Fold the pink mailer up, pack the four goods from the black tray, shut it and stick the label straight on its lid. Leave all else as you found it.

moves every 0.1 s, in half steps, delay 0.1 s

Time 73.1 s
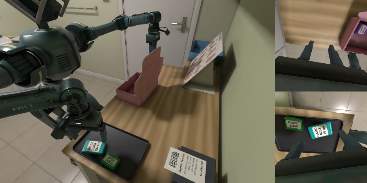C537 R451614322500600500401500514101e381554296 L522592467500600500448500414044e470552519

R502558500500498500496
R500550500
R500536500500500500496
R500518500500500500496
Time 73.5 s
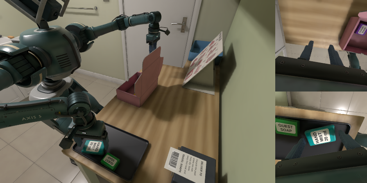C537 R452626322499600500401499513097e383557296 L522592467500600500448500414044e470552519

R500506500
R500502500500500500496
hold
R500500500500500500496
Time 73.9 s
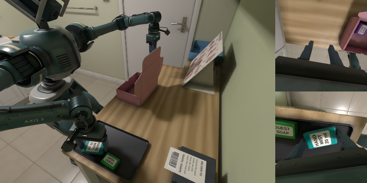C537 R452628322499600500401499513089e384557296 L522592467500600500448500414044e470552519

hold
R500498502500500500496
hold
R500498500500500498496
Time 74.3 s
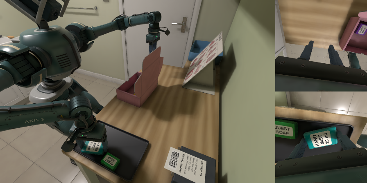C537 R452628322499600500401499513086e384557296 L522592467500600500448500414044e470552519

R500490500
R500444502
R504396509500498502505e494470503
R511392545500484502500e518456509
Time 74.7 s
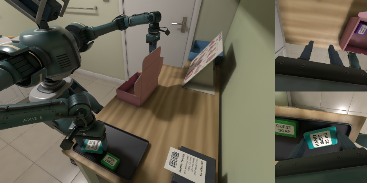C537 R452624322500600500401500513085e383557296 L522592467500600500448500414044e470552519

R517418584500470500500
R521458616500460500500
R524486632502458500500
R529500637502458502500e600462544
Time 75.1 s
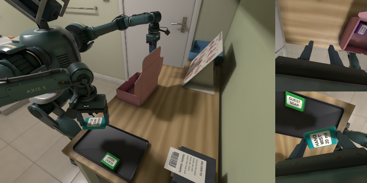C537 R455606338500600500400500494085e391548299 L522592467500600500448500414044e470552519

R535502636502458500500e607462557
R546502632502458500500e612472570
R560502627502458500500e609484578
R569502623502458500500e605492589
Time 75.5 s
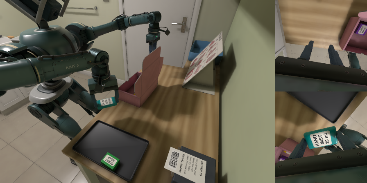C537 R462606366499600499407499464085e413540310 L522592467500600500448500414044e470552519

R573500622502458500500e597498597
R574500620502458500500e587506603
R574502620502460500500e579514611
R576502620502460498500e567520615
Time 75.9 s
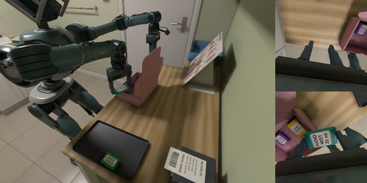C537 R476606391499600500422499437085e434540331 L522592467500600500448500414044e470552519

R574502620502460498500e559526623
R574500618502466498500e549526633
R571500610502474498500e534528632
R546502570502486498500e517520586
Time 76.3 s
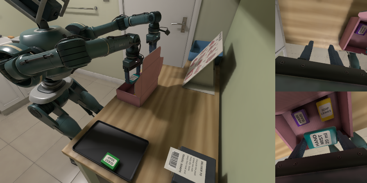C537 R491606417499600500442499418085e447545357 L522592467500600500448500414044e470552519

R519502525
hold
R502500498500500500500
hold
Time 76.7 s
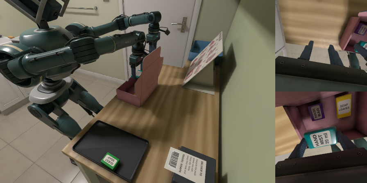C537 R497606426500600500448500415085e449547368 L522592467500600500448500414044e470552519

hold
R500536498
R498574500500498500500
R498594500
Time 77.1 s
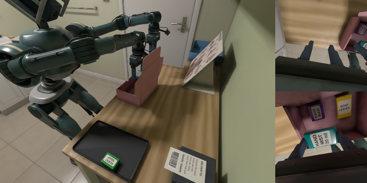C537 R497608426500600500448500415085e450548368 L522592467500600500448500414044e470552519

R498586500
R498564500e505528505
R500538500500500498510
R500516500500500500508
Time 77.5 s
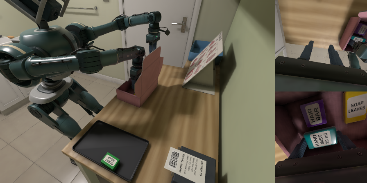C537 R497625426499600500449500414085e451557368 L522592467500600500448500414044e470552519

hold
R500500500
R500494500
R502462500
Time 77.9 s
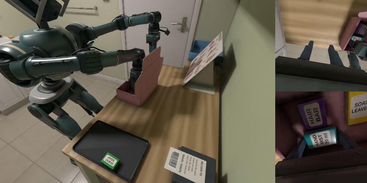C537 R497628426499600500449500414093e451558369 L522592467500600500448500414044e470552519

R502426500
R502404500
R496400493500500500496e490448492
R478420460e482446451
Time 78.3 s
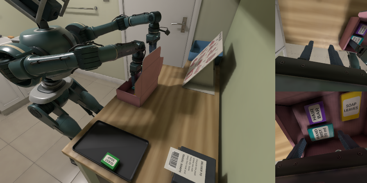C537 R497615426499600500449500414093e450552368 L522592467500600500448500414044e470552519

R456448423500504500496e474452409
R442476401500522500500e463462385
R436494394500540500496
R434502391500548500500
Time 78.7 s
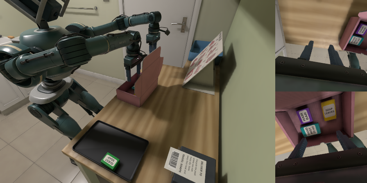C537 R489603412500600500443500418086e445542352 L522592467500600500448500414044e470552519

R433502389500550502496
R433502389498550502500e429486398
R433502389498550502497e420488404
R433502389498552502500e413496409
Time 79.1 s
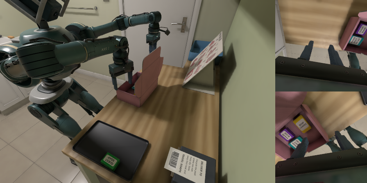C537 R477603392500600501421501439078e432539329 L522592467500600500448500414044e470552519

R437502386498552502500e405504413
R450504381498550500500e405512423
R466506378498550500500e410522434
R490508376500552502500e421526448
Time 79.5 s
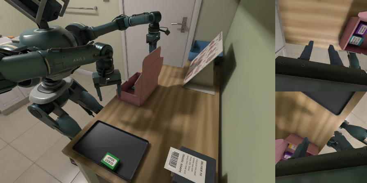C537 R464603369500600500404500471075e413539311 L522592467500600500448500414044e470552519

R508508374498552502500e438524463
R520508372498550500500e452522475
R522508373498550500500e466520482
R522508373498550500500e475518487
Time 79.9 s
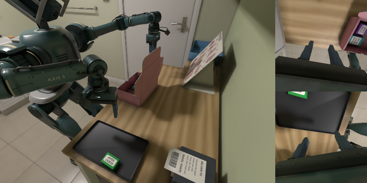C537 R463604340500600501401500512075e399544302 L522592467500600500448500414044e469552519

R523512377498548500500e488514492
R521532388498540500500e497516494
R518546405498528500500
R511536441498514500500
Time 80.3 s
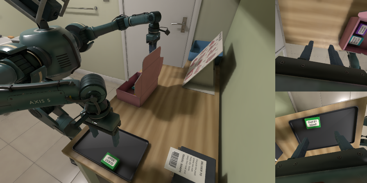C537 R468607314500600501411499545075e395548300 L522592467500600500448500414044e470552519

R506514478
hold
R500500502
hold
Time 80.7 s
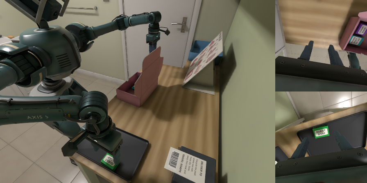C537 R470612306499600501414499551075e396550299 L522592467500600500448500414044e470552519

hold
hold
R500500502
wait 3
R501524504
R501548506500498500500
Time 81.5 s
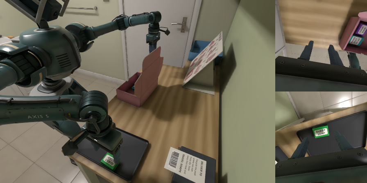C537 R470612307500600500414499550075e396550299 L522592467500600500448500414044e470552519

R501562504
R501560504500498500496
R500550502
R500536500500500500496
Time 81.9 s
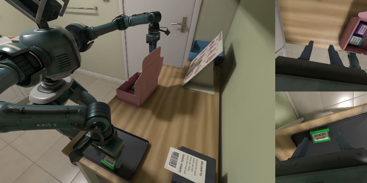C537 R470622307499600500413499550075e398554299 L522592467500600500448500414044e470552519

R500518500
R500506500500500500496
hold
R500500500500500500496
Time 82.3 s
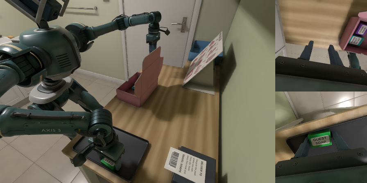C537 R470628308499600500413499549064e398555299 L522592467500600500448500414044e470552519

hold
R500500500500500500496
hold
R500500500500500500496
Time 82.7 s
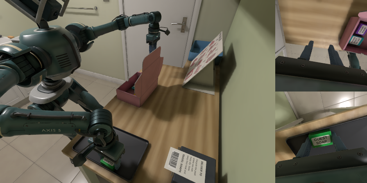C537 R470628308499600500413499549056e398555299 L522592467500600500448500414044e470552519

hold
R500490500500500500496e496490501
R500446500e492476502
R502400508500498498500e484466501
R493392538500480500505e482466501
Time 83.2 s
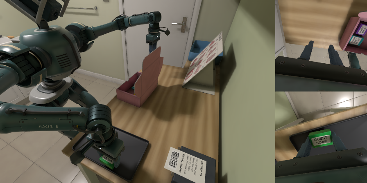C537 R470621308500600500413500549055e398553299 L522592467500600500448500414044e469552519

R484416573500460502500e491472504
R477454600500448502500e499480504
R474482619502444500500e509486506
R474496625502444500500e520486510
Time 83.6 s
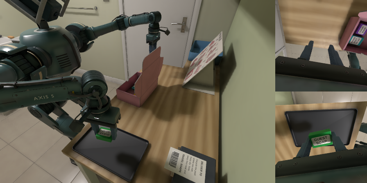C537 R466606324500600500402500522055e396547300 L522592467500600500448500414044e470552519

R474500627502444502500e531486514
R474500629502442502500e543484520
R479500631502444500500e555478530
R497500629502444500500e574476545
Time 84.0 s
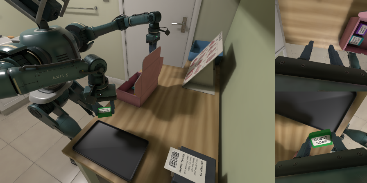C537 R461606348500600500401500485055e402544303 L522592467500600500448500414044e470552519

R519500627502444502500e589478560
R542502622502444502500e598486575
R559502615502444500500e598496583
R567500611502444500500e591502590
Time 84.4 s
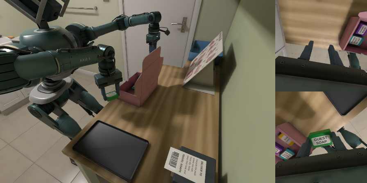C537 R464606374499600500415499447055e420539315 L522592467500600500448500414044e470552519

R569500613502446500500e582508596
R569500613502454500500e575514603
R563500604502466498500e560512598
R541500565502482498500
